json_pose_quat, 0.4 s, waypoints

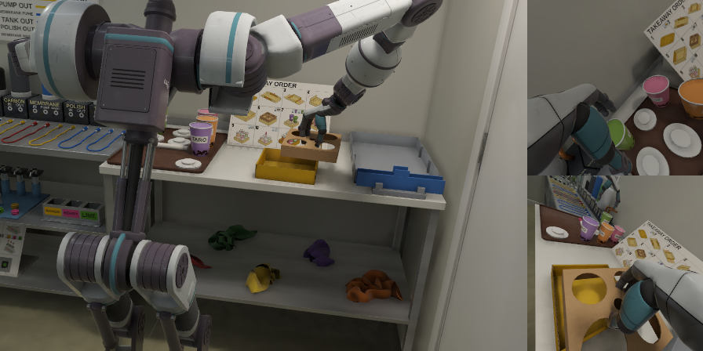R 649 -388 925, 1 6 -100, 73 68 5, 33, tips 21 33 153, 30 91 154, 6 81 155. L 915 267 1007, 0 1 -100, -94 35 0, 102, tips 21 4 153, 30 -119 155, 6 -119 154. Base. Camera -1121 -403 1452, 93 10 -35, 13 -99 6
{"right": {"position": [0.649, -0.388, 0.925], "rotation": [0.007, -0.399, -0.917, -0.028], "gripper": 0.033, "thumb": [0.021, 0.033, 0.153], "index": [0.030, 0.091, 0.154], "middle": [0.006, 0.081, 0.155]}, "left": {"position": [0.915, 0.267, 1.007], "rotation": [0.005, -0.569, 0.822, 0.004], "gripper": 0.102, "thumb": [0.021, 0.004, 0.153], "index": [0.030, -0.119, 0.155], "middle": [0.006, -0.119, 0.154]}, "base": [0.000, 0.000, 0.000]}

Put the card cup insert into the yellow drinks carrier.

{"right": {"position": [0.654, -0.316, 0.916], "rotation": [0.002, -0.373, -0.926, -0.064], "gripper": 0.018, "thumb": [0.022, 0.039, 0.151], "index": [0.030, 0.087, 0.153], "middle": [0.005, 0.079, 0.154]}, "left": {"position": [0.915, 0.266, 1.007], "thumb": [0.021, 0.003, 0.153]}}
